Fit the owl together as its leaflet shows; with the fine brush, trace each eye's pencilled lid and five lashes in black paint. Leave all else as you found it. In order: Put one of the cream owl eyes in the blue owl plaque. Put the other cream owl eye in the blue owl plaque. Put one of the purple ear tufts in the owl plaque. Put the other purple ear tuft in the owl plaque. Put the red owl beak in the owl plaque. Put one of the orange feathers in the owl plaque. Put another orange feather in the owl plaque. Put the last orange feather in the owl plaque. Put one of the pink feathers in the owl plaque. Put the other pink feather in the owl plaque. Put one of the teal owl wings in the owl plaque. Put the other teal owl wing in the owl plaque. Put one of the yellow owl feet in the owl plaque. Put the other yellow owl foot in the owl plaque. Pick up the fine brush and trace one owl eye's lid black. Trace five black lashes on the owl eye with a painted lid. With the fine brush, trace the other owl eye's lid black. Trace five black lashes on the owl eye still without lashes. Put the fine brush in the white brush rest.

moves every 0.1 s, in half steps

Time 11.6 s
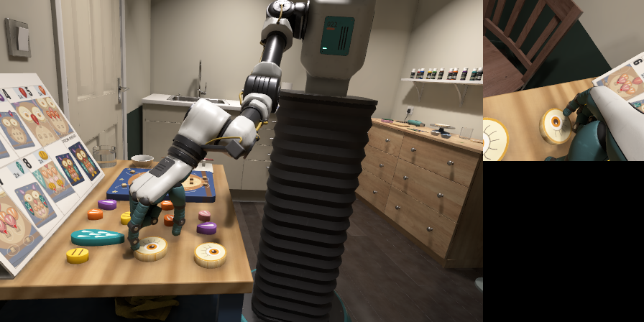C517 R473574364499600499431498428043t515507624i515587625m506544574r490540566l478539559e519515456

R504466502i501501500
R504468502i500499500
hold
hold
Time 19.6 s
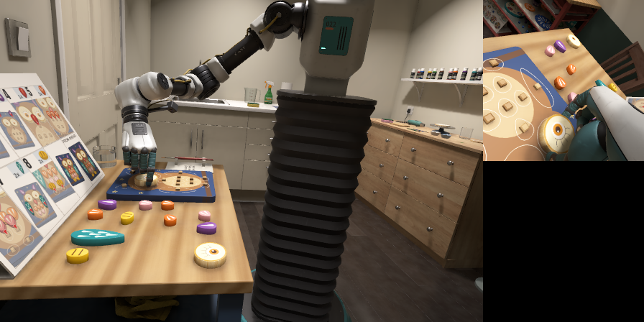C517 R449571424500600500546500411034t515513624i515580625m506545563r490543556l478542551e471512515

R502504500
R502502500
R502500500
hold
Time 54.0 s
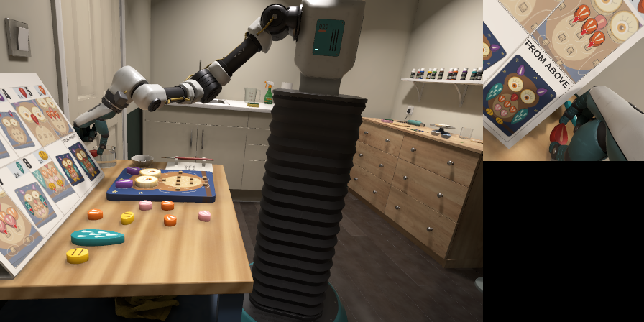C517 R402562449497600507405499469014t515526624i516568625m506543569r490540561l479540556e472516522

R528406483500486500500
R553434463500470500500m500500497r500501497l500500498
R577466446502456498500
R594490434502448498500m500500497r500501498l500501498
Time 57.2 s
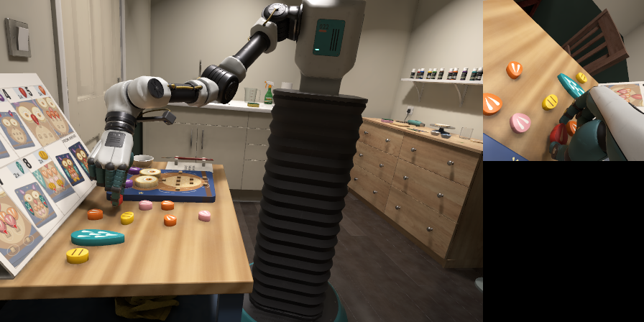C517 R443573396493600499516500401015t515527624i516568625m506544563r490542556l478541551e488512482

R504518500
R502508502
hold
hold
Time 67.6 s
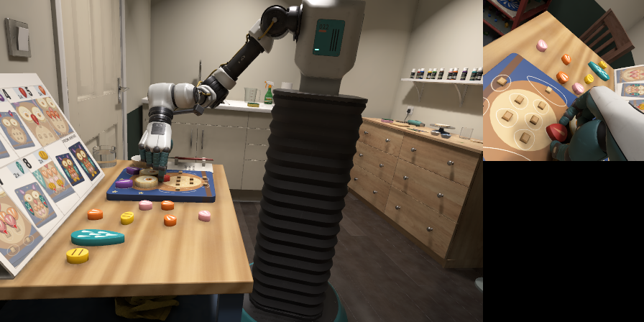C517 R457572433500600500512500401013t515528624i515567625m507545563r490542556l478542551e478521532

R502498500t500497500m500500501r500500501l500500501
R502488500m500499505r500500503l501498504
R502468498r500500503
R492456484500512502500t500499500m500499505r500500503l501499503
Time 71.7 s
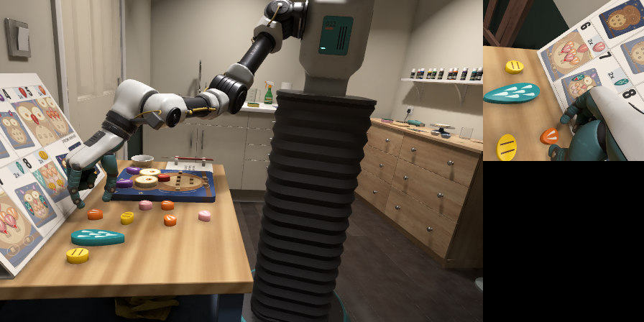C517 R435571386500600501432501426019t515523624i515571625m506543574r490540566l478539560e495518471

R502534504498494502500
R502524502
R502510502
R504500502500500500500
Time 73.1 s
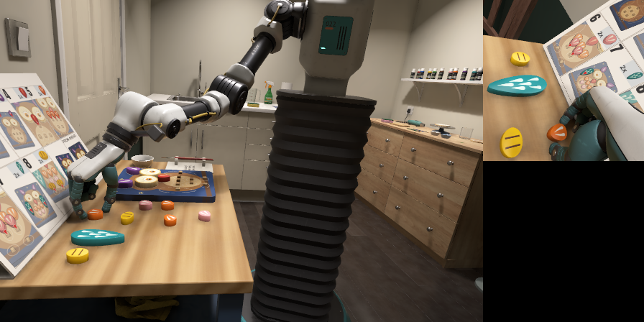C517 R435577386500600500434500424015t515526624i515569625m506543574r490540566l478539560e495518471

Rt500504500i500496500
Rt500504500i500496500
Rt500504500i500495500
Rt500502499i500496499r500500499
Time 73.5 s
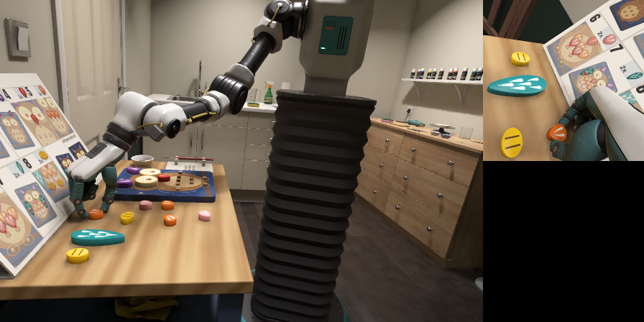C517 R435577386500600500434500424011t515529625i515566626m506543574r490540566l478539560e495518471

Rt501507498i501493498m500500498r500500497l501501498
R502484502t501508498i501492498m500500497
R504462502t501509498i501492498m500500497r500500497l501501497
R508444510m500500497r500500497
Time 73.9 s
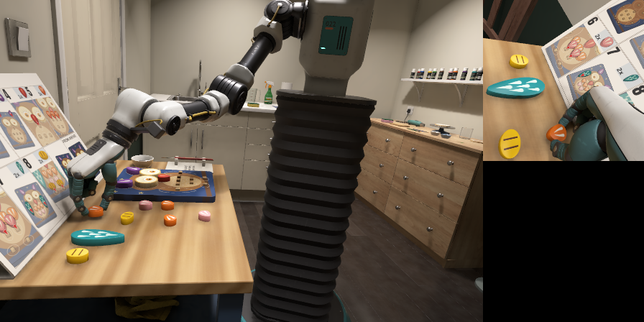C517 R435574386500600500434500424010t515530624i515565625m506543571r490541563l479540557e495518471

R519438527500498500500m500500497r500500497l500500498
R535450549500496500500m500500497r500500497l500500498
R548472571500492500500
R558492588500492500500m500500497r500501497l500501498
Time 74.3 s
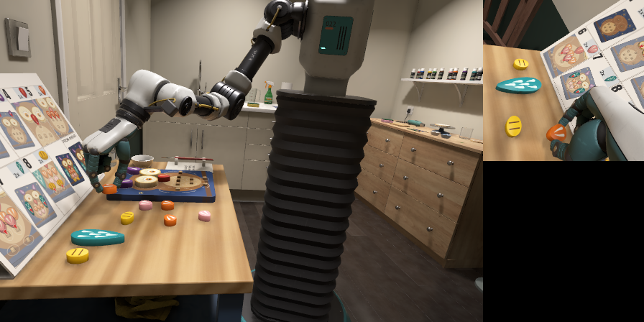C517 R440564395499600499436499423010t515530624i515565625m506543568r490540560l479540554e494524485

R562498594500492498500
R564498592502490498500m500500497r500501497l500501498
R564498592502490498500
R564500592500492500500m500501498r500501498l500501498
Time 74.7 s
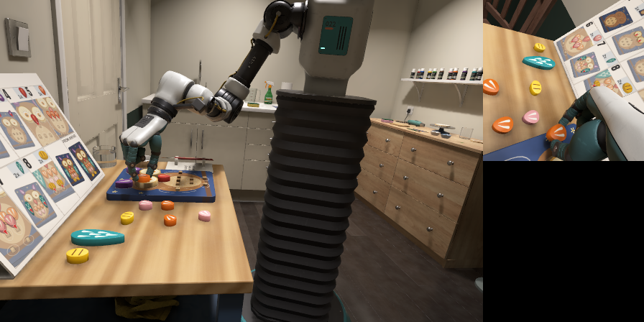C517 R452564413499600500441499419010t515530624i515565625m506543564r490542557l478541552e493530508

R562500592500492500500
R560500586500492498500
R554502577502492498500
R542510559502494498500
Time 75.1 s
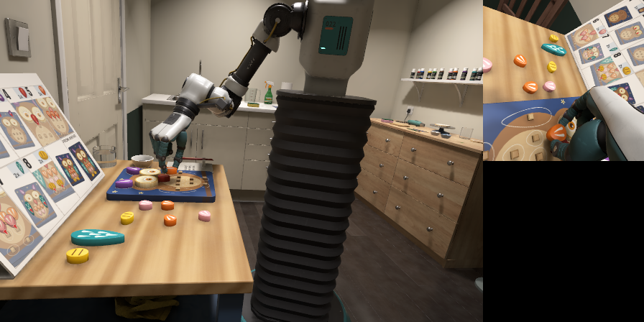C517 R463564429500600499445499416010t515530624i515565625m506544563r490542556l478542551e492527530

R523516531
R508516508500498500500
R502510500
R502502498
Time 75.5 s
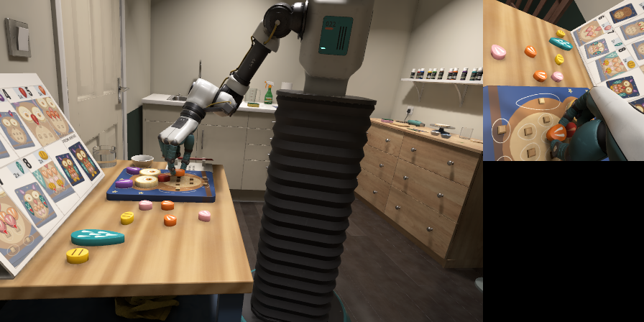C517 R467568435500600500447499415010t515530624i515565625m506544563r490542556l478542551e493527535

hold
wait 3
R502500496
hold
R502498496
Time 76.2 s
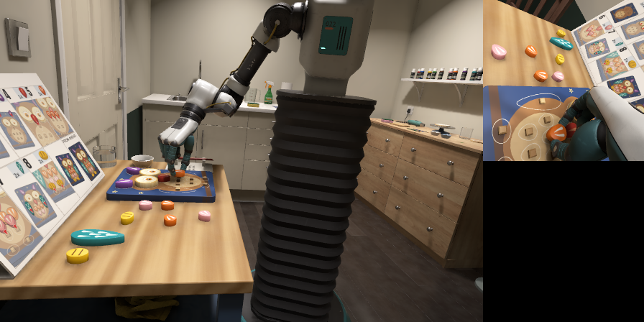C517 R467568435500600500447500415010t515530624i515565625m506544563r490542556l478542551e494527535

hold
hold
hold
R500504500500496500500
R498510502500492500500
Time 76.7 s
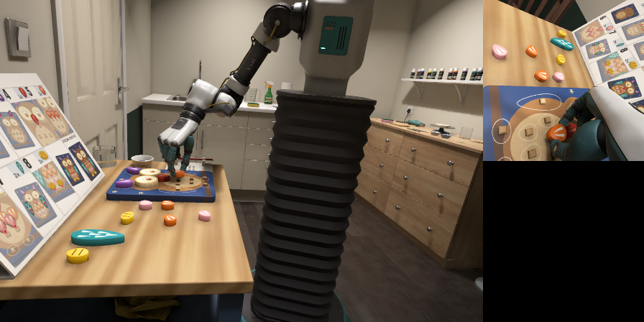C517 R467569435500600500449500414010t515530624i515565625m506544563r490542556l478542551e494527535

R498512502
R500510500
R502508498
R502506498
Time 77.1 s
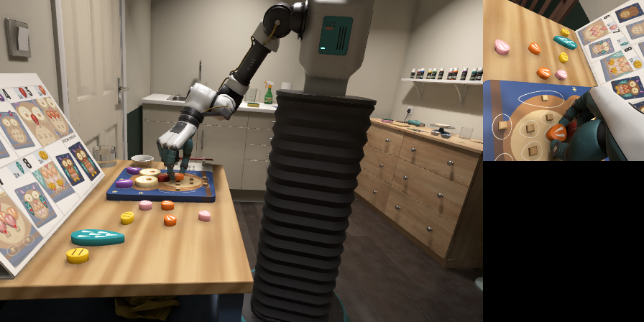C517 R466571435500600500450500413010t515530624i515565625m506544563r490542556l478542551e493527535

R502506498
R502504498
hold
hold
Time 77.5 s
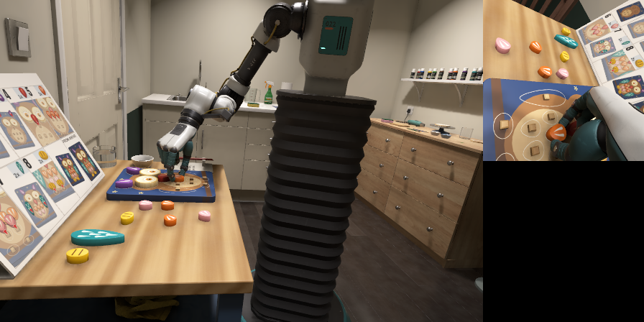C517 R466572435500600500450500413010t515530624i515565625m506544563r490542556l478542551e494527535

hold
Rt500504499i501496499
Rt499500500i500499500
Rt500498500i500502500
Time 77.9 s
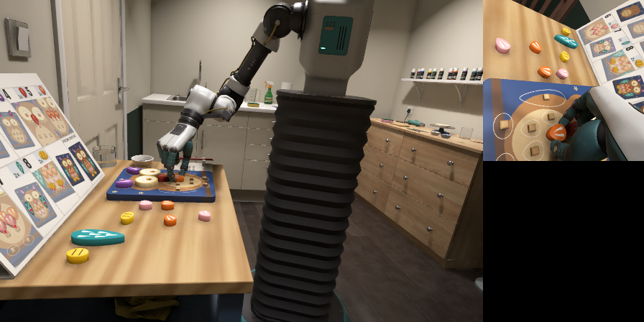C517 R466572435500600500450500413011t515529624i515566625m506544563r490542556l478542551e494527535

Rt500496500i500504500
Ri500504500
Rt500497500i500502500m500500501r500500501l500500501
Rm500499505r500500503l501498503
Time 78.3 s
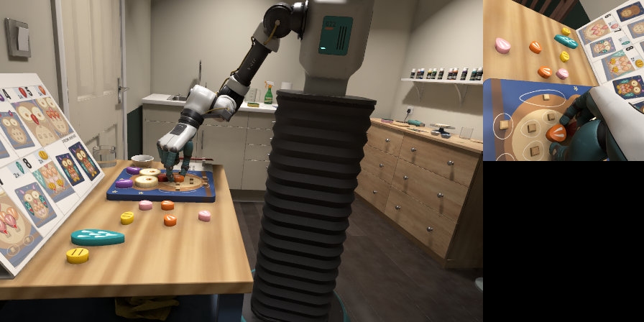C517 R466572435500600500450500413017t515525624i515570625m506544564r490542556l478542551e494527535

Rm500498507r500499503l501497504
R502488498m500499507r500498506l500499503
R502468498500498500500t501499500m500500505r500500504l500499502
R504458482500486500500m500501504r500500503l500500502
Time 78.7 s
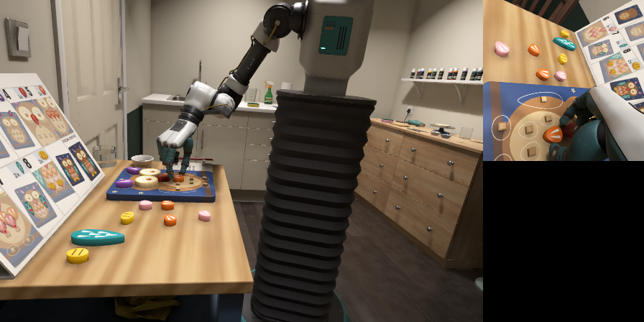C517 R466568435500600499451499413017t515524624i515570625m506543572r490541562l478540555e492526535

R507466456500468500500t500499500r500500502
R510480432502450500500l500500502
R512490418502440500500r500500502
R512496414500436500500r500500502l500500502
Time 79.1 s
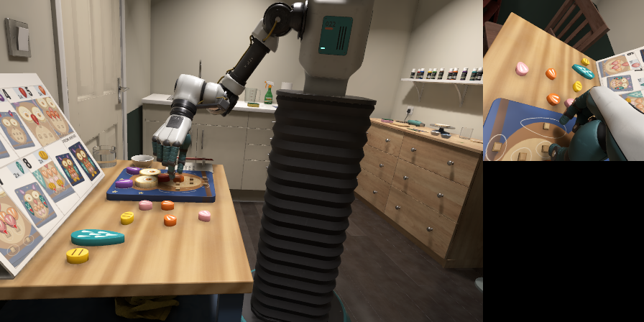C517 R468565424500600501479501402018t515524624i515570625m506543574r490541564l478539557e489527525

R512498414500434500500
R512498416500434500500
R512496416498434500500l501500501
R512496414498434500500
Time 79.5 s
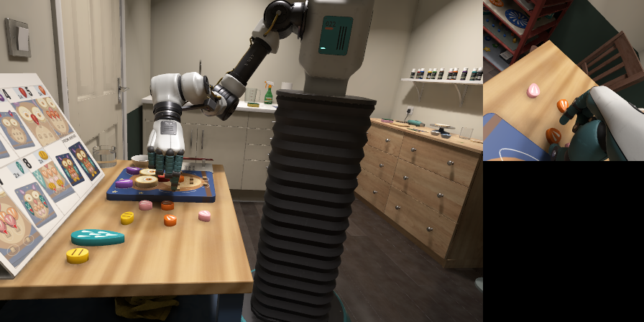C517 R470565404500600500531500405018t515524624i515570625m506543574r490541565l479539559e489527503

R512496414500434502500
R512498418500436502500
R510502426500442502500
R509506446498456500500
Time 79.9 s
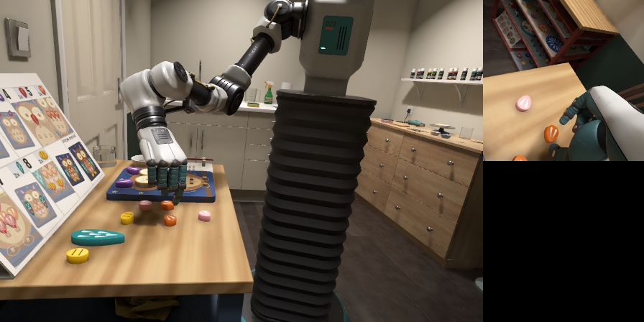C517 R472566388500600501567500426018t515524624i515570625m506543574r490541566l479539559e493519475

R507514474498476500500
R504514494
R502506502500498502500
hold
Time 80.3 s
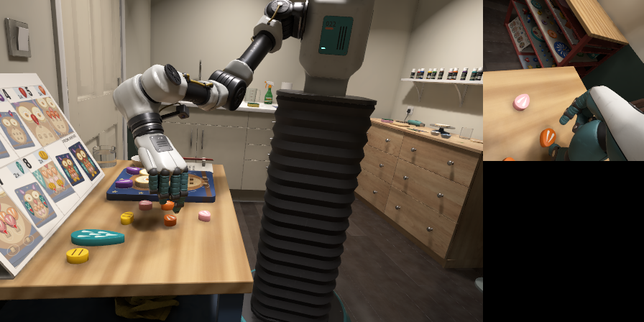C517 R473569386500600500572500431018t515524624i515570625m506543574r490541566l479539559e494515468

R502498502
hold
R502500502t500497500i499503500
R502516502
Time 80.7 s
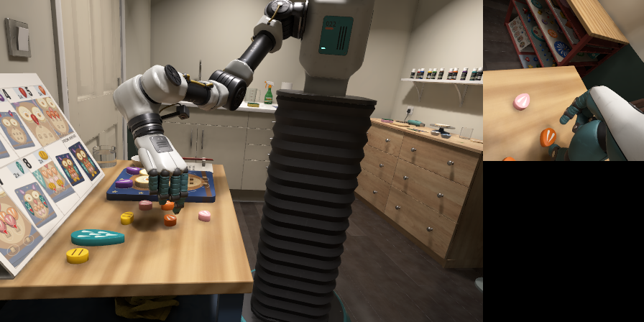C517 R473569386500600500572500431020t515522624i515571626m506543574r490541566l479539559e494515468

R502532504500498500500
R502536504i500501500
R502528502
R502514502
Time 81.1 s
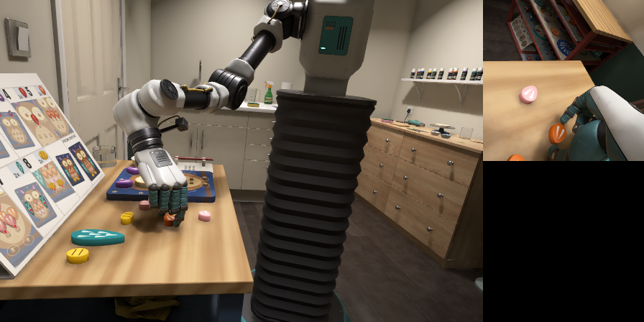C517 R473577386500600500573500432022t515521624i515573626m506543574r490541566l479539559e495514466

hold
R502496502
hold
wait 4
R504494504
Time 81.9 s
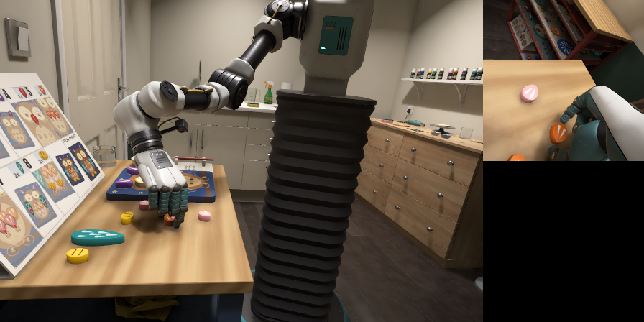C517 R473577386500600500573500432022t515521624i515573626m506543574r490541566l479539559e495514466

hold
R502496504
hold
hold
Rt500505500i500494500
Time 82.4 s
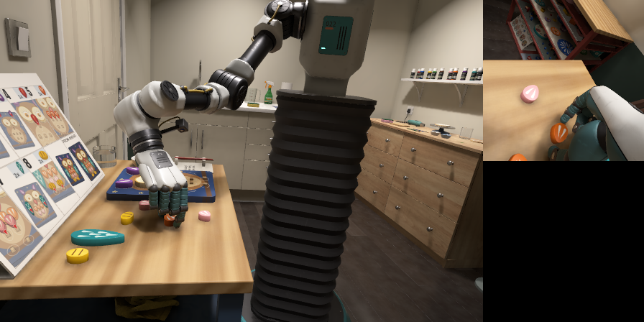C517 R473577386500600500573500432022t515521624i515573626m506543574r490541566l479539559e495514466

hold
Ri500494500
Rt500504500i500494500
Rt500499500i500498500
Rt501504499i501495498
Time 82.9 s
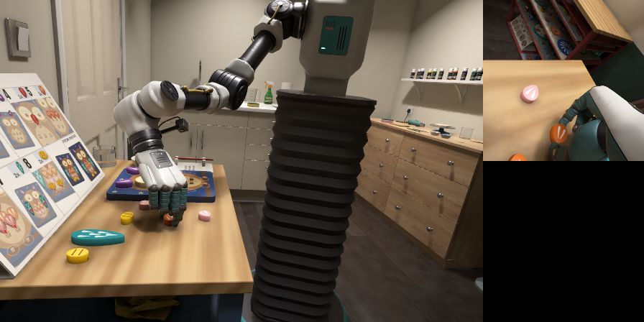C517 R473577386500600500573500432015t515525624i515567626m506543574r490541566l479539559e495514466

Rt501509498i501491497m500500497r500500497l500500497
Ri501492498
R502484502m500500497
R502460502m500500497r499500497l501501498
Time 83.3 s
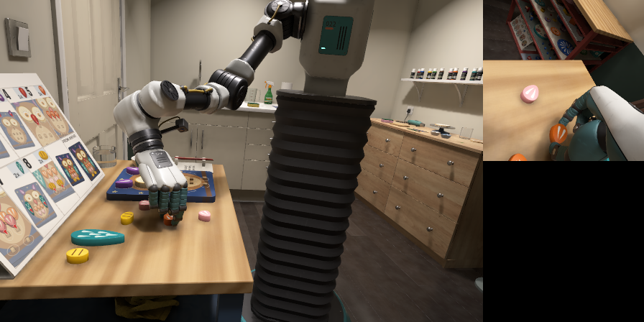C517 R473576386500600500573500432014t515526624i515565625m506543571r491541563l479540557e495514466

R500442510500510500500m500500497l501501498
R499440524500526500500m500500497r500500497l500501498
R499456542500544500500
R498474556500560500500m500500497r500501497l500500498
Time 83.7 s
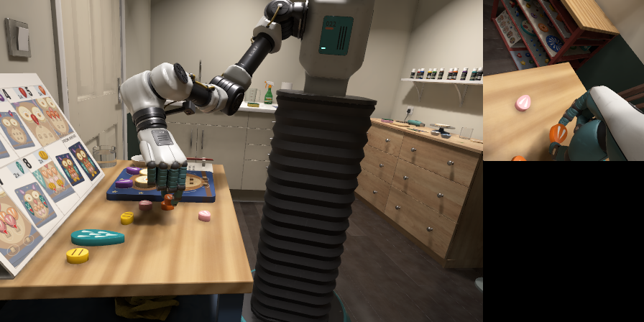C517 R472566390499600500561500421014t515526624i515566625m506544567r490541560l479541554e492520478

R498490562500570500500
R496496564500572500500m500500497r500501498l500501498
R496496562498572500500
R496498562498572498500m500501498r500501498l500501498
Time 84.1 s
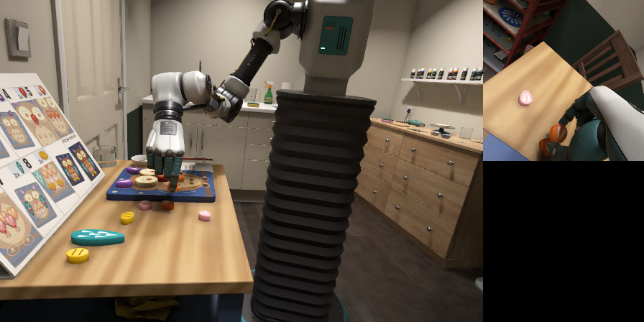C517 R471565401499600500522500402014t515526624i515566625m506544564r490542557l478541552e493529500

R496498562500572498500
R496498562500572500500
R496498562500574500500
R496500562500574500500
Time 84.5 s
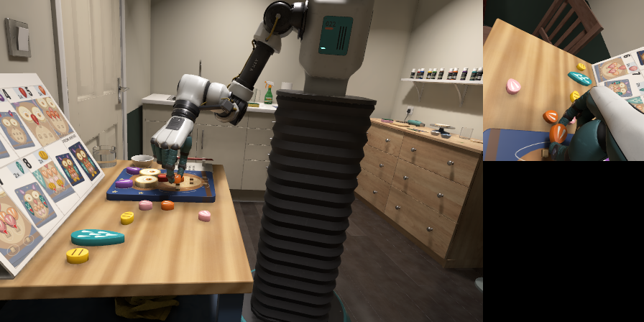C517 R470565414500600499471499404014t515526624i515566625m506545563r490542556l478542551e499533514

R494500562502572500500
R494500562502574500500
R494500562502574500500
R496500562502574500500
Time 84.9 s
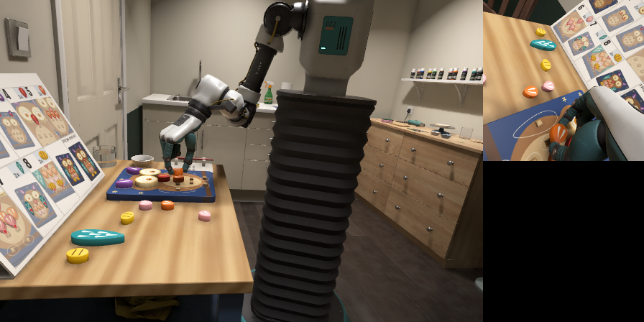C517 R468565428500600499424499436014t515526624i515566625m506545563r490542556l478542551e508536520

R494500562502572500500
R494502560502572500500
R497508550502560500500
R499518530502538498500
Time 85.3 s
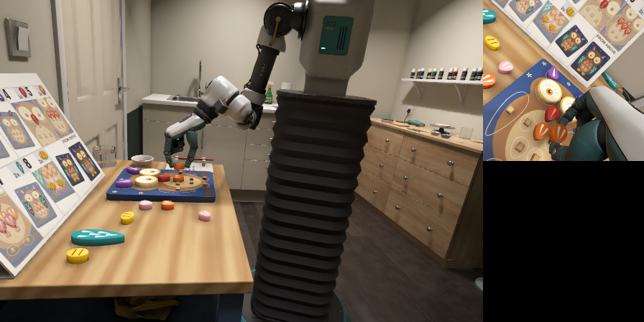C517 R466565439499600499403499474014t515526624i515566625m506545563r490542556l478542551e514537521

R502520512502516498500
hold
R502502500
hold
hold
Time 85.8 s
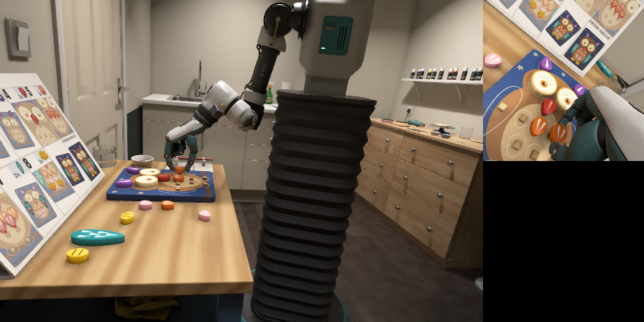C517 R466568442500600500401500485014t515526624i515566625m506545563r490542556l478542551e515537521

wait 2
R502498496
hold
R502498498500502500500
hold
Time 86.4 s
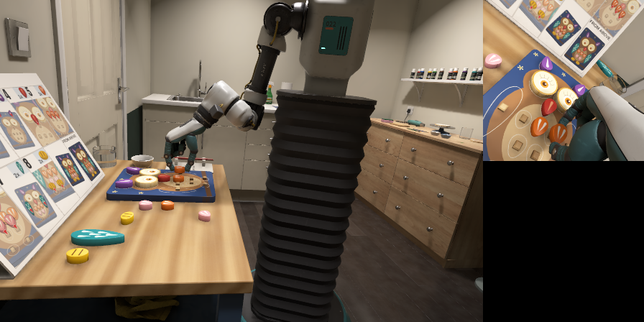C517 R466568442500600500401500486014t515526624i515566625m506545563r490542556l478542551e515537520

hold
R500504498
R500510498
R500512498500502500500
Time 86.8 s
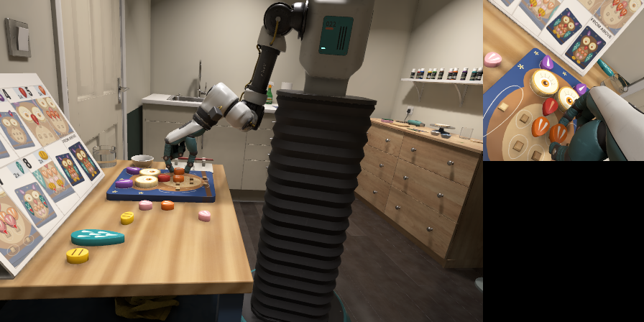C517 R466569442500600500401500486014t515526624i515566625m506545563r490542556l478542551e515537520

R502510498
R502506498
R502506500
R502504500
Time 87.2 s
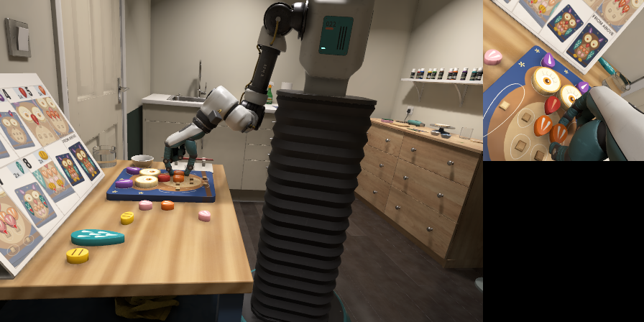C517 R466572442500600500401500487014t515526624i515566625m506545563r490542556l478542551e515538520

R502504500
hold
hold
hold
Rt500504499i500496499
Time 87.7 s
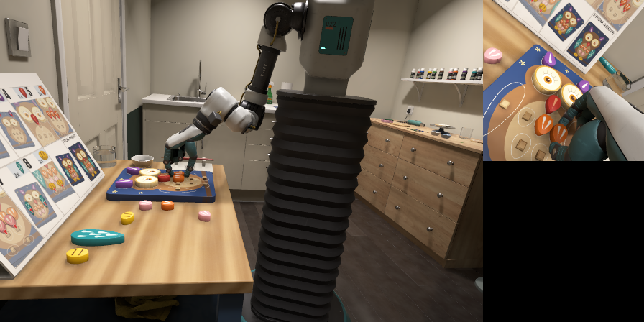C517 R466572442500600500401500487014t515526624i515566625m506545563r490542556l478542551e516538521

R504496498t501500500i500499500
Rt500498500i500502500
R504494498t500496500i500504500
R502478498
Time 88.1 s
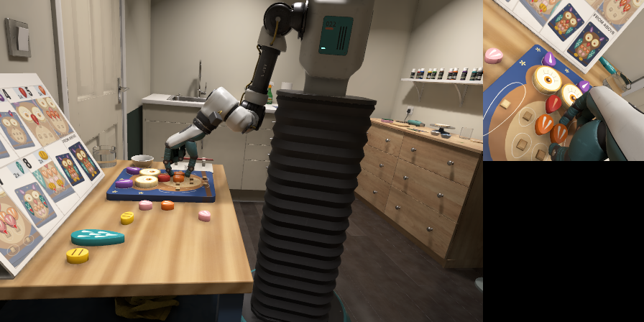C517 R466572442500600500401500487018t515524624i515568626m506545563r490542556l478542551e516538520

R500460492500502502500t500499500
R499460466500512502500i500502500m500499505r500500503l500498504
R502472434500522500500t500500501m500498507r500499504l500499503
R507486406500530500500t500499500m500499507r500498507l501498506
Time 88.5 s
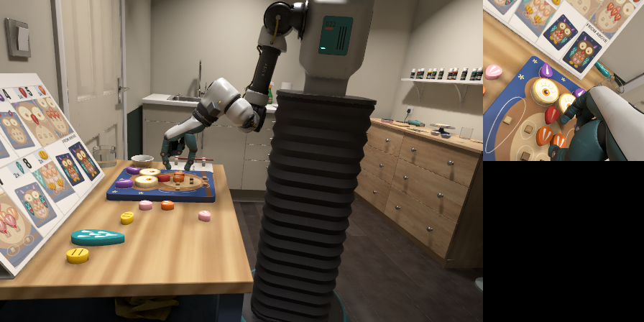C517 R466566436500600499400500494020t515522624i515571625m506543567r490542558l478541553e517538510

R507492394502536500500m500500506r500500504l501499503
R507496392502536500500m500500502r500500503l500500503
R507496396500536500500m500500502r500500502l500500502
R507500406498532500500m500501502l500499502
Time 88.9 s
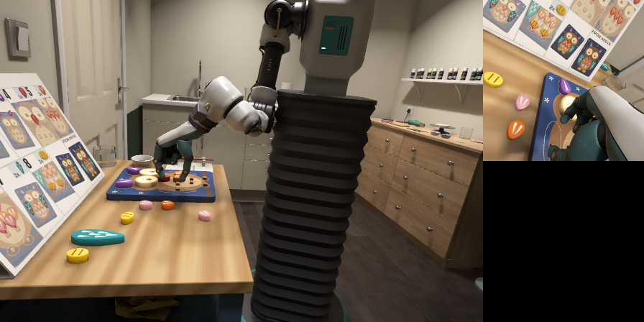C517 R467565416500600501401500516021t515521624i515572626m506543572r490541563l478540557e521533482

R506504424498528500500r500500502l500500501
R505512452500518500500l501500501
R503518480r500500502
R502514500
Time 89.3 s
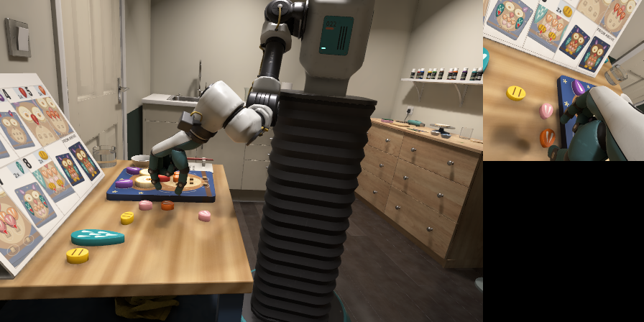C517 R468568402500600501405500533021t515521624i515572626m506544574r490541565l479539559e522526469

hold
hold
hold
hold
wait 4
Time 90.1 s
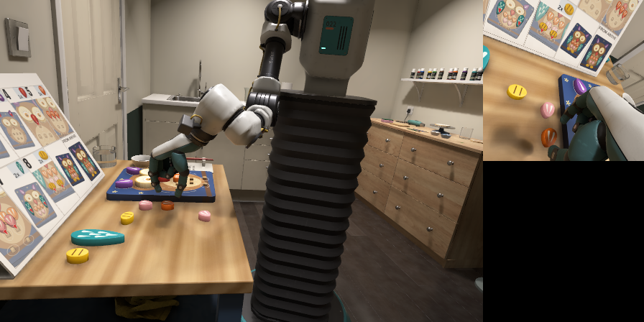C517 R468569403500600500405500532021t515521624i515572626m506544574r491541566l479539559e522526469

R502514504500494502500i500501500
R502532504500486502500
R504538504500488500500
R504528502
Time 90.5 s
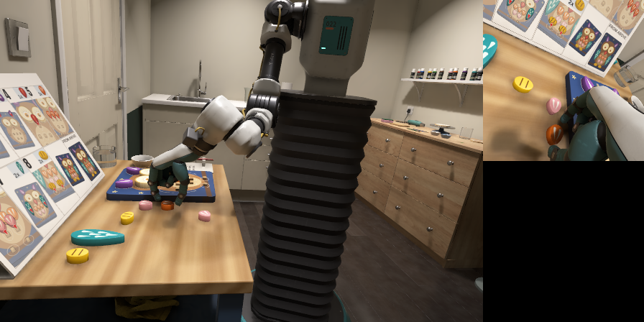C517 R468575403500600500403500526022t515521624i515573626m506544574r491541566l479539559e522527471

R502514502
R502504502
hold
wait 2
Rt500505500i500494500
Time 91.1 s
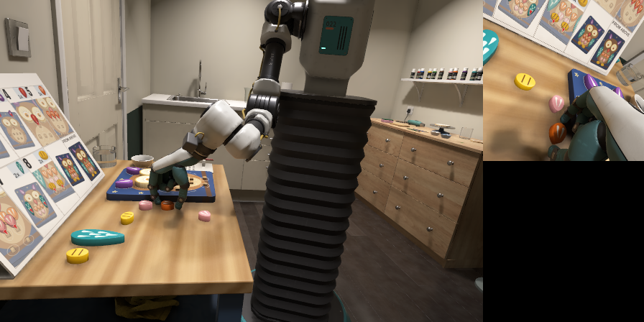C517 R468577403500600500403500526022t515522624i515572626m506544574r491541566l479539559e522528472

hold
Ri500494500
Rt500504500i500494500
Rt500501500i500497499
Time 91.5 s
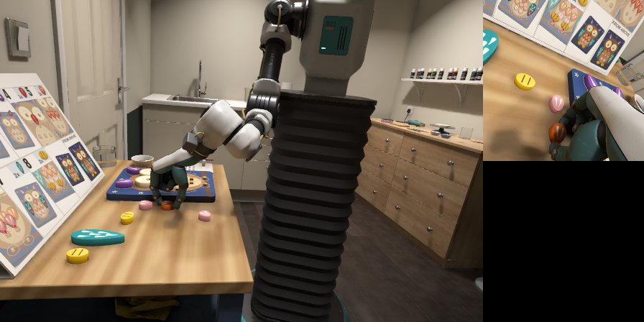C517 R468577403500600500403500526014t515526624i515567626m506544574r491541566l479539559e522528472

Rt501505499i501494498m500500499r500500499l500500499
Rt500508498i501492498m500500497r499500497l500500497
hold
R502484502t501509498i501492498m500500497r500500497l501500497
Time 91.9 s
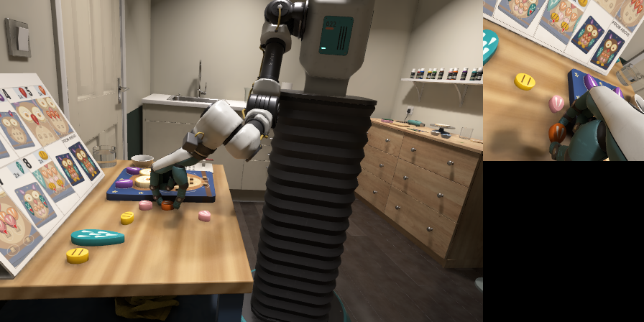C517 R468577403500600500403500526013t515526624i515566626m507544571r490541563l479539557e522528472

R502462502i501491498m500500497r500500497
R502444512500498500500m500500497l501501498
R503438530500492500500m500500497r500500497l500500498
R504450560500484500500
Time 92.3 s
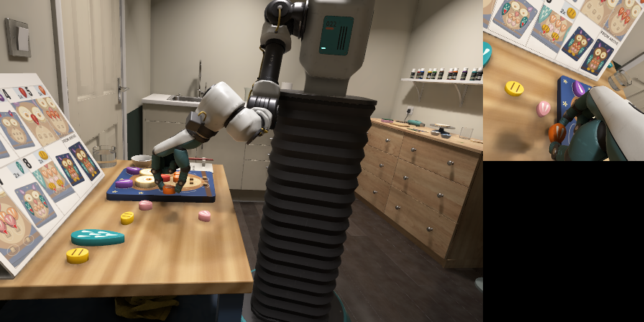C517 R468566407500600500403500523013t515526624i515565626m507544567r490540560l479540554e522529474

R504474588500478500500m500500497r500501497l500500498
R503492600500474500500
R503500596500474500500t500509498m500500497r500501498l500501498
R504506572500480500500
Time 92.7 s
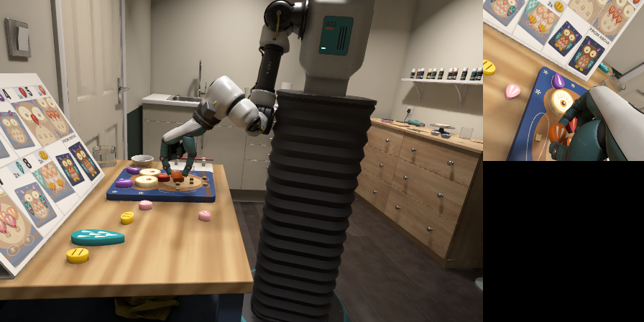C517 R468565426500600500400500505013t515526624i515565626m507544564r490541557l479540552e522537495

R503516538500490500500m500501498r500501498l500501499
R502516512
R502508500
hold
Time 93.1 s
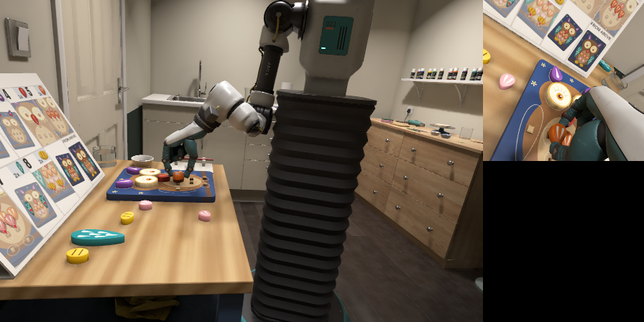C517 R468568429500600500400500503014t515526624i515565626m507545563r490542556l478541551e521538502

hold
hold
R500504500500504500500
R498510500500508502500
R500512500
